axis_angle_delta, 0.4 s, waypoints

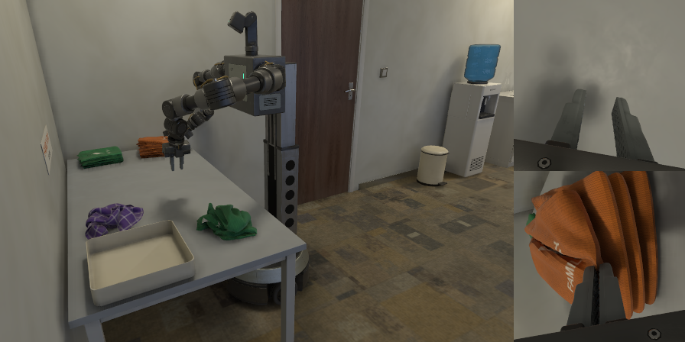R 372 -527 867, 80 -18 -57, -56 12 -82, 3. L 523 181 931, 1 -26 -97, -100 -2 -1, 28. Base. Camera 840 1628 1454, -41 -84 -36, -89 45 -2

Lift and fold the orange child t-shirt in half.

right position: -0.3 0.1 -0.2; gripper: 1.7
left position: 0.0 0.0 0.0
